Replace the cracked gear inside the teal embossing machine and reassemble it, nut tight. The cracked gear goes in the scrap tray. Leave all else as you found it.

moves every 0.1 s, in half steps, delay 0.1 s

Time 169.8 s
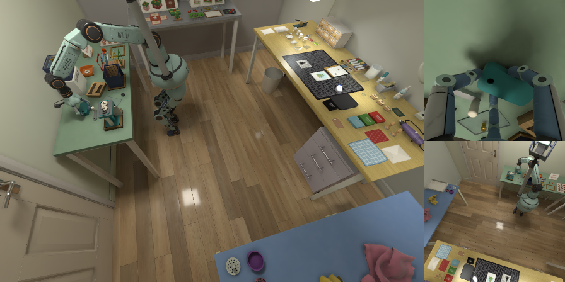C559 R282729452500600500476500597055t500467645i533517646m468517646e334627511

R500494500
R500488500
R500482500
R500480500
R500482500
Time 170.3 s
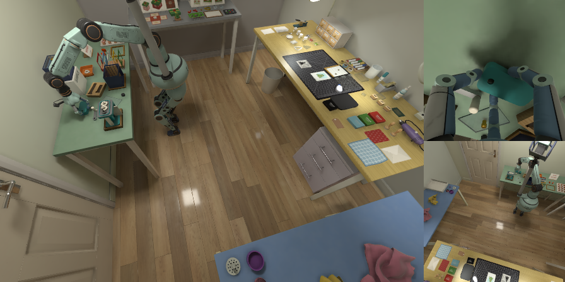C559 R282726452500600500476500597055t500467645i533517646m468517646e335625512

R500488500
hold
hold
hold
R500488500m518493494
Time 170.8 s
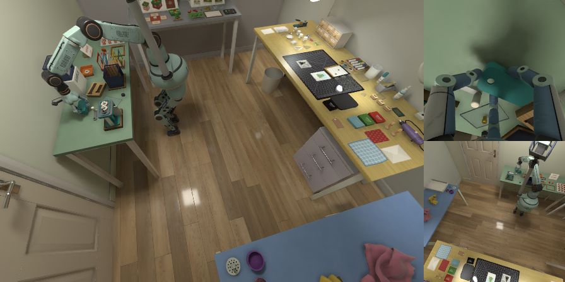C559 R282724452500600500476500597055t500467645i533517646m468517646e335624512

R504474499
R515454494
R528438488
R549424480
R567420473
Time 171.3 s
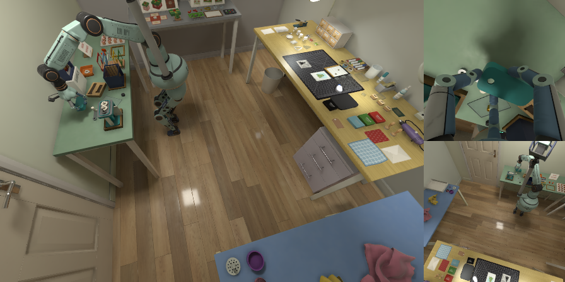C559 R288710450500600500476500597055t500468645i533517646m468517646e340616513

R580420467
R586426466
R591434462
R595440461
R597446459
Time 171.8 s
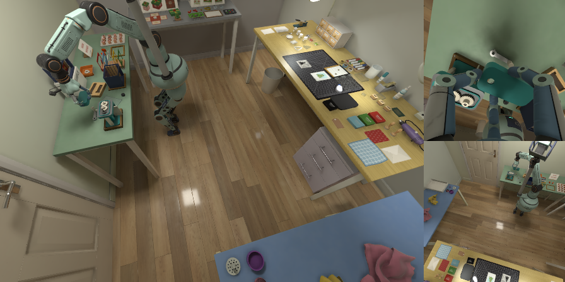C559 R313690440500600500476500597055t500468645i533517646m468517646e353605514

R597452461502498499500
R593460462i482494495
R585474464
R569494471
R550512480
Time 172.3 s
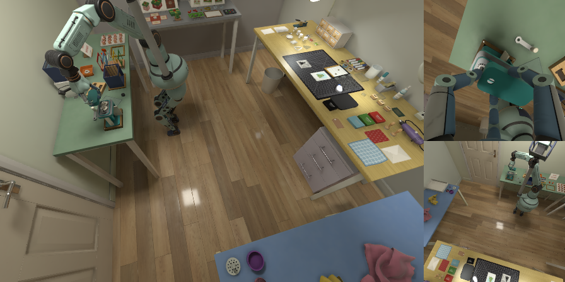C559 R336682430499600501475499597055t500468645i533517646m468517646e364602511

R526532489
R507544496499500498500
R500536500
R500522500
R500510500
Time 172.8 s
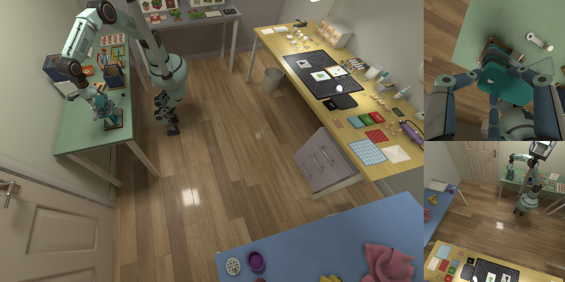C559 R340690428500600501475499597055t500468645i533517646m468517646e364604508

R500504500
R500502500
hold
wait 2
R500502500m518494494
R500504500
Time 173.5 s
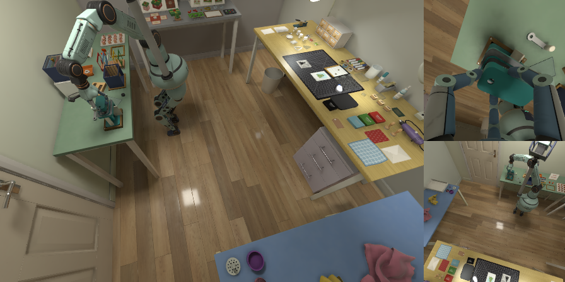C559 R340691428500600501475499597055t500468645i533517646m468517646e364604508

R499508502
R499510502
R500514500
R501516498
R499514498
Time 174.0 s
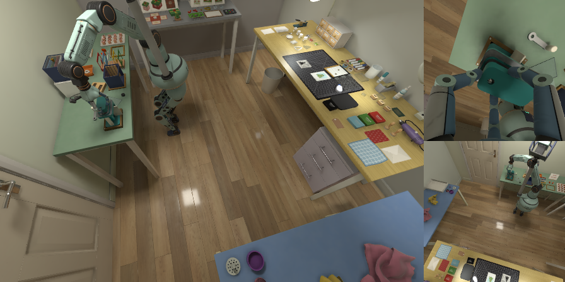C559 R340694428500600501475499597055t500468645i533517646m468517646e364605507

R500510500
R500506500
R500506500
hold
hold
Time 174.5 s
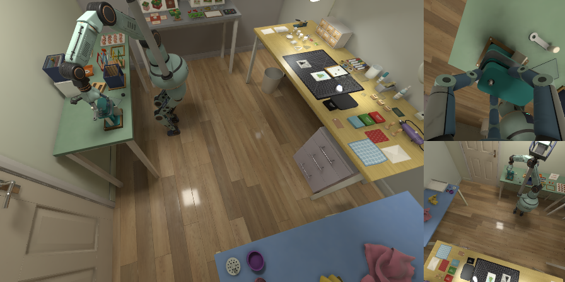C559 R340695428500600501475500597054t500468645i533517646m468518646e364605507

R501506502500500506500
R502506501499500513500
R502506501499500513500
R500506500500500508500
R500506500503500497500t500508498i481494495m519494495
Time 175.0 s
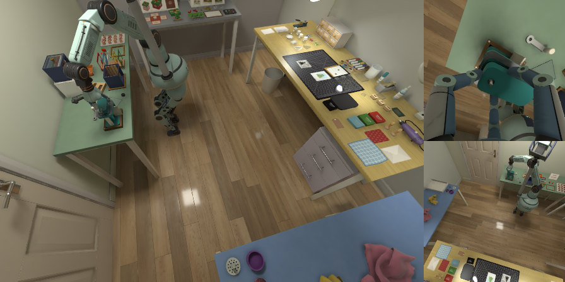C559 R340696428492600500475498597054t500468645i533517646m468518646e366603508

R498506501506500484500
R496506501508500477500
R496506501506500478500
R498506501504500491500
R501506502501500504500
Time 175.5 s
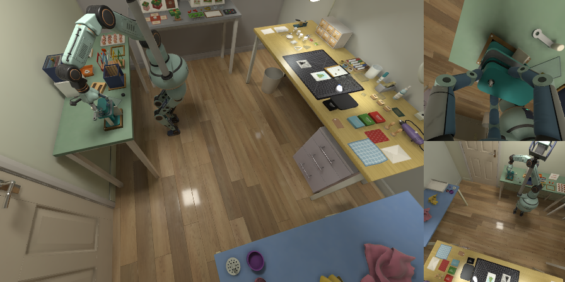C559 R340696428507600504475498597055t500468645i533518646m468518646e362608505

R501506502499500511500
R501506502497500511500
R501506502498500507500
hold
R500504500
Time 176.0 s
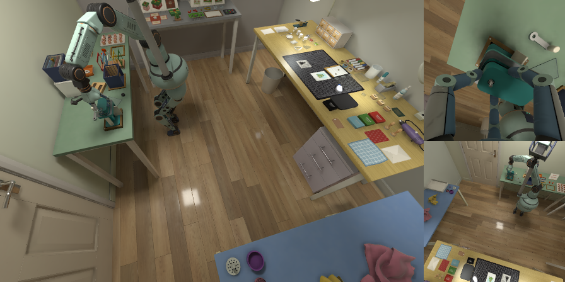C559 R340696428500600502475498597055t500468645i533518646m468518646e364606507

hold
hold
R501506502500500508500
R501506502500502515500
R502506501500502515500i480495494
R501506502498500509500
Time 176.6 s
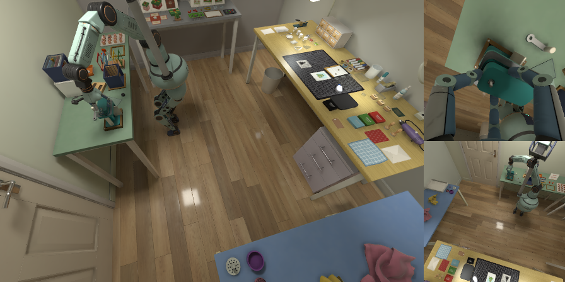C559 R340696428492600501476497597055t500468645i533518646m468518646e366604507

R500506500503500497500
R498506501508500483500
R496506501508500477500
R496506501506500478500
R498506501503500489500
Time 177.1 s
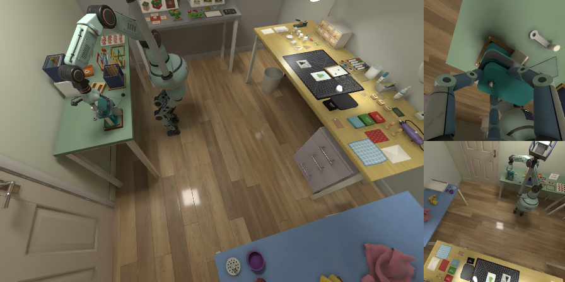C559 R340696428505600505475496597055t500468645i532518646m468518646e362608504

R501506502501500502500
R501506502499500511500
R501506502497500513500
R501506502498500509500
R501504502
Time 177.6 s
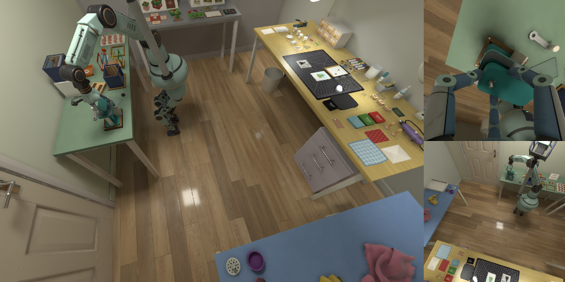C559 R340697428499600504476496597054t500469645i532518646m468518646e364607505

hold
Rt500507498i481494494m520494493
hold
hold
R501506502499500504500m519495494
R501506502498500509500
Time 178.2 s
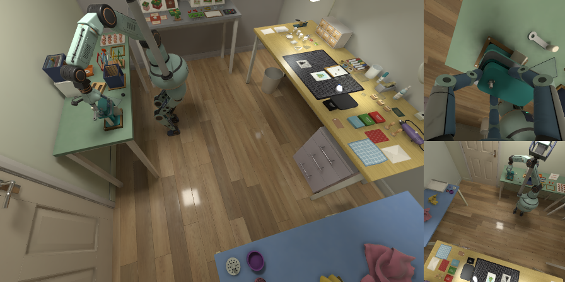C559 R340697428498600504476496597054t500468645i532518646m468518646e364606506

R501506502498498509500
hold
R499506502503500497500
R498506501505500488500
R496506501505500482500
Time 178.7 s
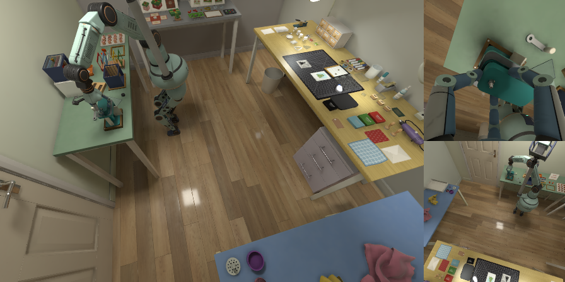C559 R340697428496600503475496597055t500468645i532518646m468518646e364606506

R496506501505500482500m520495494
R499506502504498493500
R501506502501498502500
R501506502498500507500
R501506502498500509500
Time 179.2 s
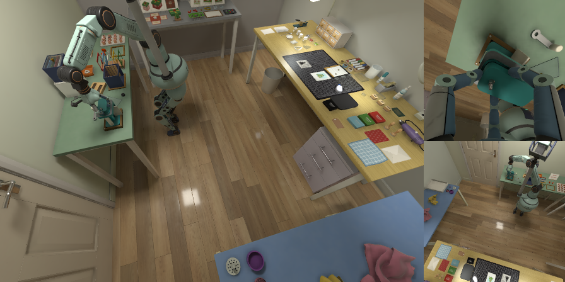C559 R340697428503600505474496597054t500469645i532518646m468518646e363608505

R501506502500500506500
hold
hold
R501506502499500504500
R501506502498500507500
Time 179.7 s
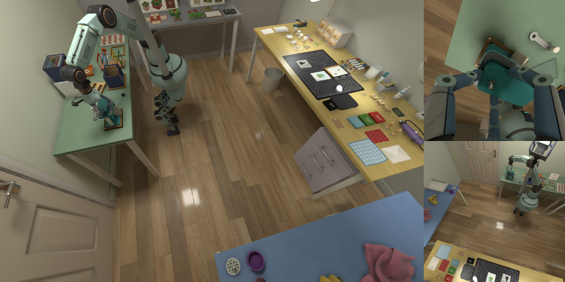C559 R340697428499600504475496597054t500469645i532518646m468518646e364606505

R500506500500500500500
R498508501502500493500
R498508501501502498500
R501508502498502507500
R501508502501500502500
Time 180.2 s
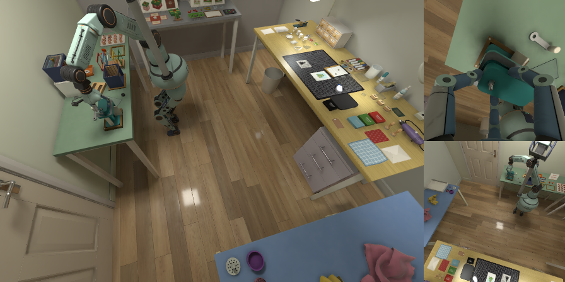C559 R340698428498600503475497597054t500469645i532518646m468519646e364606506

R498508501502498493500
R498508501
R501508502501500502500
hold
hold
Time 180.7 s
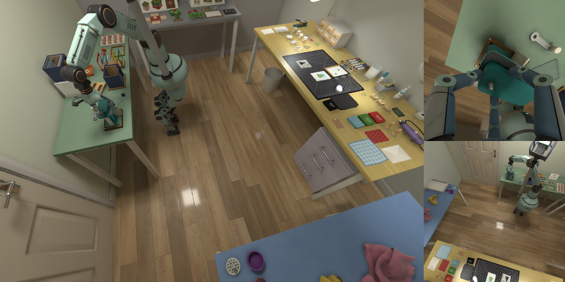C559 R340698428498600503475497597054t500469645i532518646m468518646e364606506

hold
hold
hold
R500506500501500504500
R500508500502502506500
R500508500504502499500t500506499m519495495
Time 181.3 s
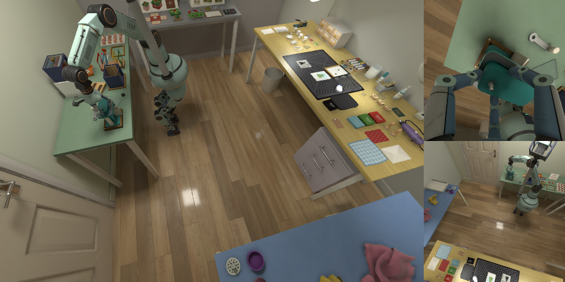C559 R340698428496600503475496597054t500469645i532518646m468519646e364606505

R498508501506500492500
R498508501503500497500
R501508502499500504500
hold
R500508500502500499500m520494494
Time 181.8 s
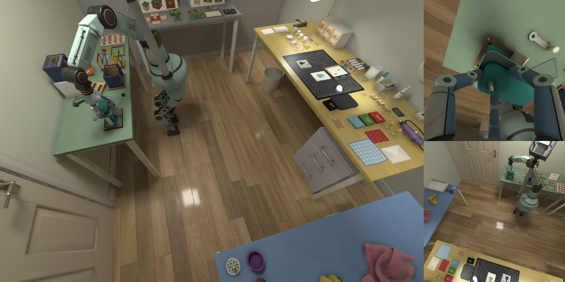C559 R340699428497600505475495597055t500469645i532518645m468519646e364607505

hold
Rm519495495
hold
Rm520494495
hold
Ri481495495
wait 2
Rt500503499i490497498m510497498
Rt500499500i499500500m501500500
Rt500498500i502501500m498501500
Rt500496500i503502500m497502500
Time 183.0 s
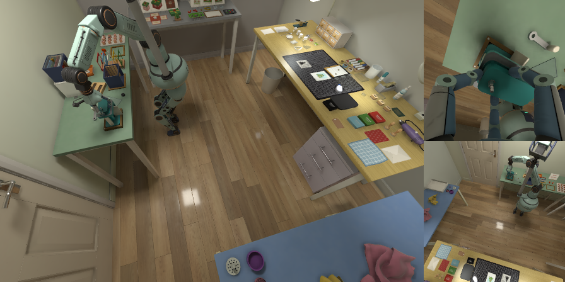C559 R340699428498600505475494597057t500468645i534519646m467519646e364608504

Rt500487500i508505500m492505500
Rt500488501i509506501m491505501
Rt500491501i504503501m496502501
hold
Ri498499500
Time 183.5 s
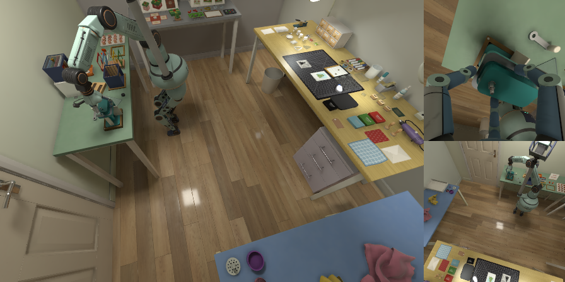C559 R340700428498600506475494597078t500454646i542524647m459524647e364608504

Rt500499500
R500496500
R500492500
R500482500
R501470502
R501468502
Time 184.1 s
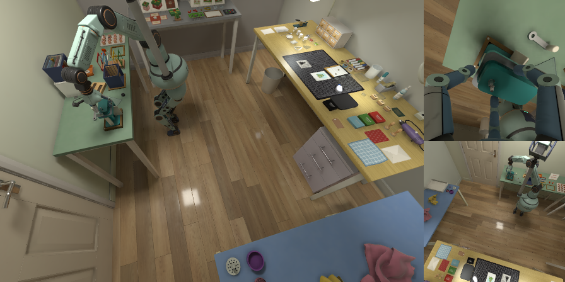C559 R340697428498600506475494597077t500453646i540523647m460523647e364607505

R500476500
R500488500
R500496500
R500498500
hold
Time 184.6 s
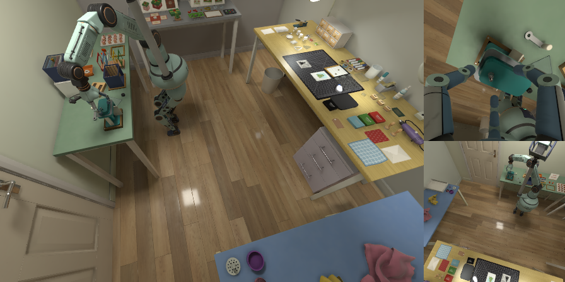C559 R340692428498600506475494597077t500453646i540523647m460523647e365606506

hold
hold
R492494502t500512500i490494500m510494500
R481486505498500501500
R458482512498500499500t500512500i490494500m511494500
R434486518498500499500t500512500i489494500m511494500
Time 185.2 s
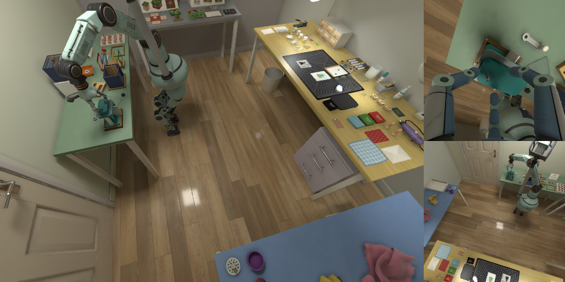C559 R335690430498600505475495597055t500465647i531518647m469518647e363605507

R411500525498500499500t500512500i489494500m511494500
R398518528498500499500t500502499i496498499m504498499
R400544528498500499500t500507498i491495497m510494496
R413570524498500499500t500502500i497498499m503498499
R440586515496500501500t500508498i492495497m508495497
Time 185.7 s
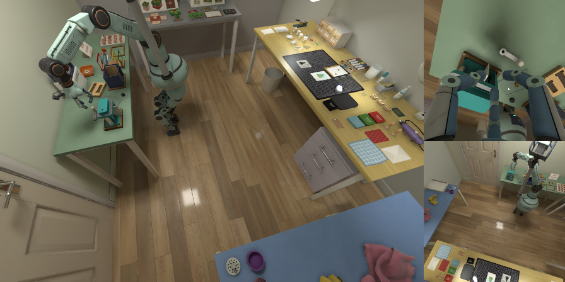C559 R310698437500600502475498597029t500477645i520511645m482511645e351611509

R463590510496500501500t500510496i488493495m512493495
R481580505t500500501i500500501m500500501
R492566502t500495503i506503504m494504504
R498544501498500501500m491505504
R500524500
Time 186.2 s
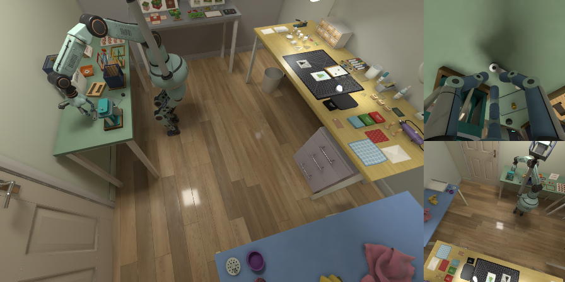C559 R305718438500600500475500597028t500478647i519511646m482511646e346619506

R500510500i501501500
hold
R500502500
hold
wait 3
R502508499
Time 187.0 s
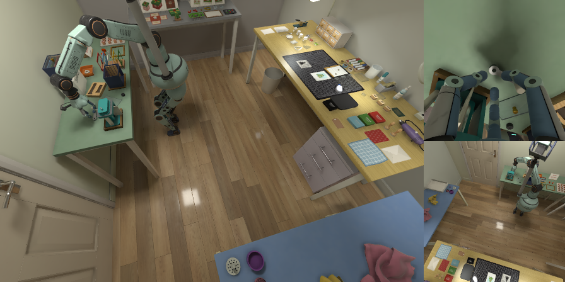C559 R304719438500600500475500597030t500477647i520511646m480512647e346619506

R502520499500498500500
R500534500500496500500
R500542500500496500500
R500540500500496500500
R500534500
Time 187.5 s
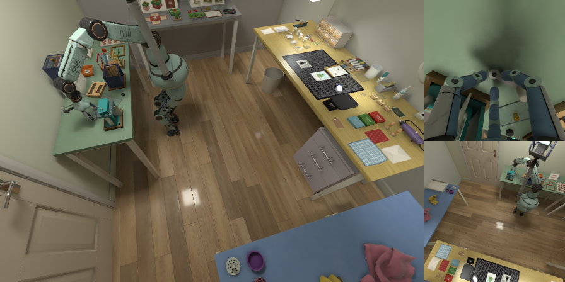C559 R305727438500600500473500596031t500477647i520511646m480512647e344623504

R500524500
R500514500
hold
hold
hold
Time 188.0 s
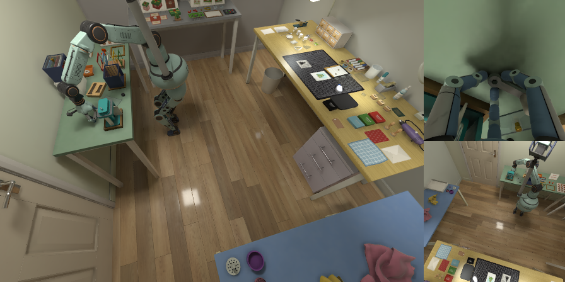C559 R305731438500600500472500596030t500477647i520511646m480512646e344625503

R500502500
Rt500506500i496498500m504498500
hold
Ri496498500
Rt500502499i499499499m501499499
Rt500508496i491494495m508495495
Rt500514493i483490490m517490491
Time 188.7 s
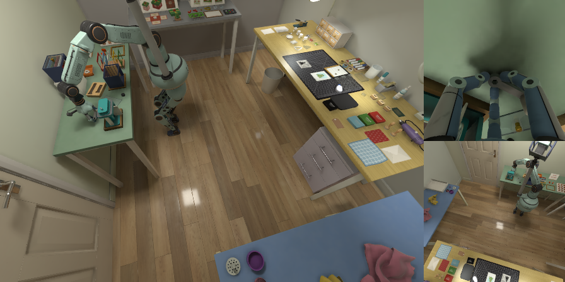C559 R305732438500600500472500596022t500482646i517510646m483510646e344625503

Rt500518491i478487487m521488488
hold
R500498500t500512494i486491492m513493493
R500494500
R500486500
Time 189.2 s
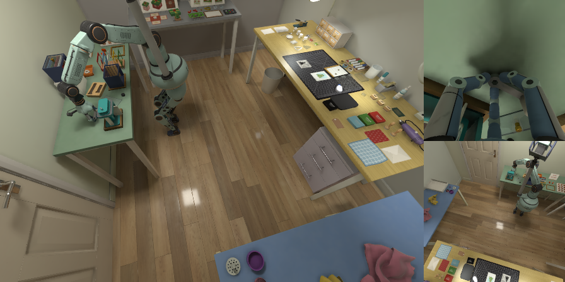C559 R305731438500600500472500596020t500483646i516510646m485509645e344625503

R500480500t500511495
R500480500
R500482500
R500488500
hold
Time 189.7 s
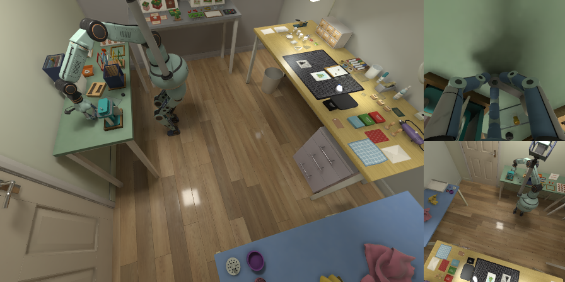C559 R305727438500600500472500596020t500483646i516510646m485509645e344622505

hold
hold
R500490500
R500474500
R502452499
R504430499
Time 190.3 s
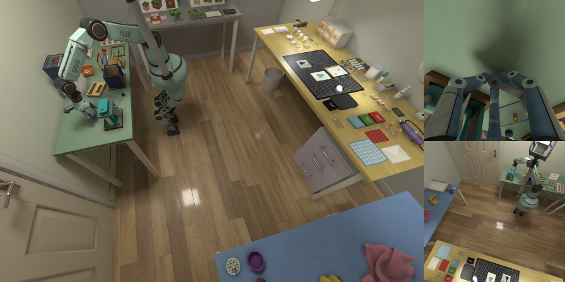C559 R305723438500600500472500596020t500483646i516510646m485509645e345620506

R510408497
R515392496
R525386493t500513494i484488491m515492492
R535388490t500515492i482487488m517491490
R552398484t500517492i480486487m519489489
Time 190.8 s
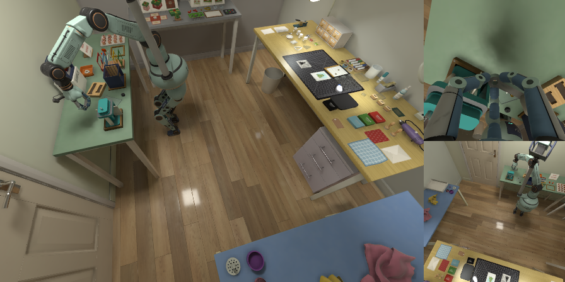C559 R309695437500600499472500596019t500483646i516509646m485509645e352608511

R566412477
R584438473i479487487
R597464469t500516491
R591498471
R578522474
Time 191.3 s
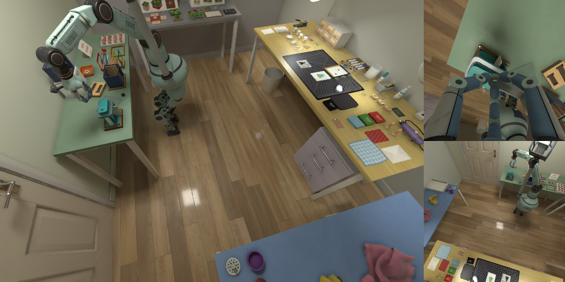C559 R331678430499600500472500596019t500484646i516509646m485509645e363603510

R552538484499498498500t500514493i482488489m516491491
R526540491t500511495i486490492m513493494
R509532495
R502520499m513493493
R500510500
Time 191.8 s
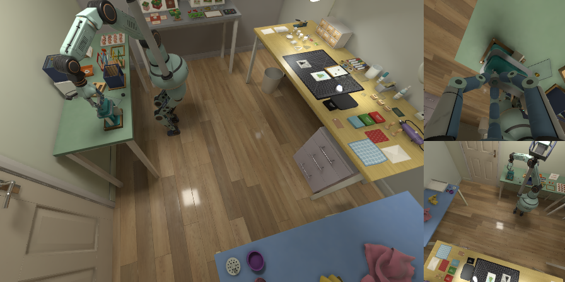C559 R340687426500600500471500596020t500483646i516510646m485509646e365604508

R498504501
R498502501
hold
hold
R498502501500504500500
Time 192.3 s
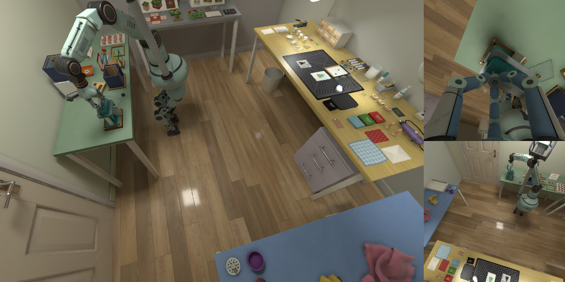C559 R340688426500600500471500596020t500483646i516509646m485509646e365604508

R496504499500508500500
R498508499
R499512498
R500514500
R500516500
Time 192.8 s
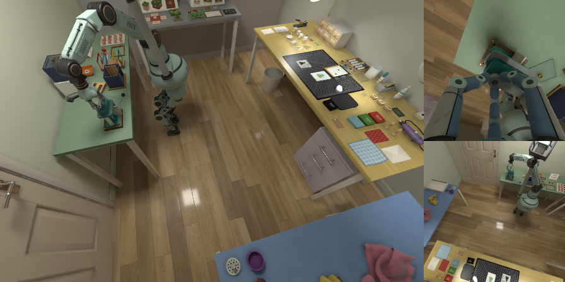C559 R340691426500600500475500597020t500483646i516509646m485509646e364605507

R500518500
R500518500
R500520500t500512494i484489491m513492493
R500522500t500514493i482488489m515491492
R500522500t500516492i480487487m517490491
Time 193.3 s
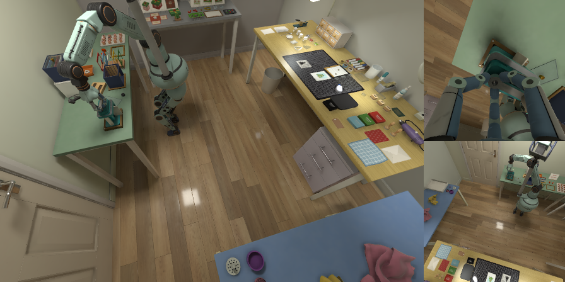C559 R340694426500600500475501597019t500483646i516509646m485509645e364606506

R498508499t500514493i482488489m516491492
Rt500516492i481487488m518490490
Rt500517491i480486487m519489489
Rt500513494i485489491m515492492
Rt500504498i495496498m505497498
Rt500499500i501500500m499500500
R498504499t500497500i503502500m497502500
Rt500496500i504502500m496503500
Rm497502500
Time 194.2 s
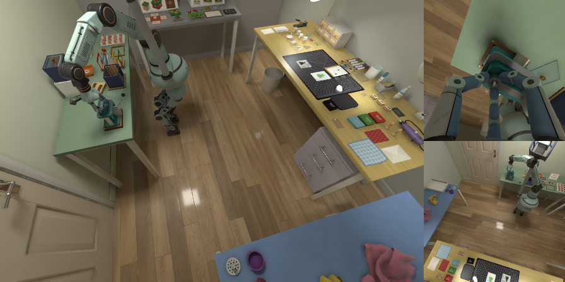C559 R340695426500600500475500597024t500480646i517510645m482510645e364606506

hold
Ri504502501m498502501
hold
hold
Ri504502502m498502502
Rm497502502
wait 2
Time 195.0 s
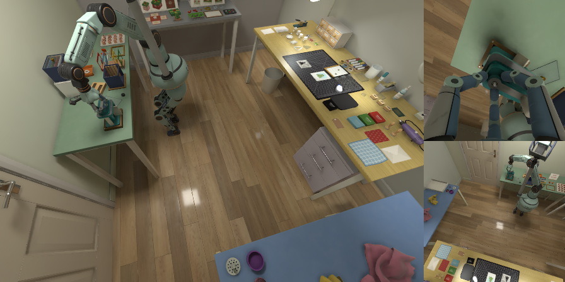C559 R339695426500600500475500597029t500478646i520512645m481511645e364606506

R501492502t500497500i505503502m495503502
R501478502t500496500i507503502m493504502
R502454499i503502501m496502501
R501438502500498500500i500499500m499500500
R500432516500486500500i498499500m501499500
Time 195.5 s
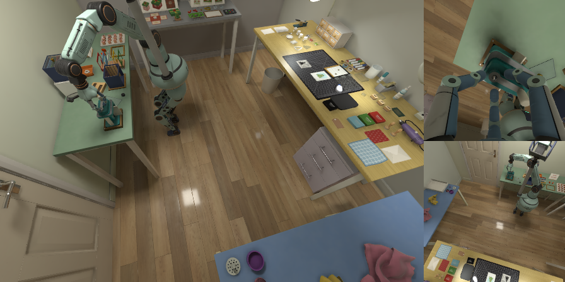C559 R340686427500600500474500597039t500474646i525514647m476514647e365603508

R500438537500470500500
R498458569502446501500
R498486596502422501500t500499501
R499510610502404499500
R498528615502392499500
